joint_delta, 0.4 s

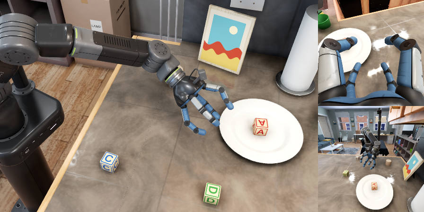R joints -4 36 39 87 81 -50 56, 694 260 108, 88 -11 -45, -41 -66 -63, 90, tips 0 -53 147, 53 0 147, 0 53 147, -53 0 147. Camera 868 -344 824, -35 58 -74, 86 52 0

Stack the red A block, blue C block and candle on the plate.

R488429493606575322621501t500500500i501500500m500500500r500500500
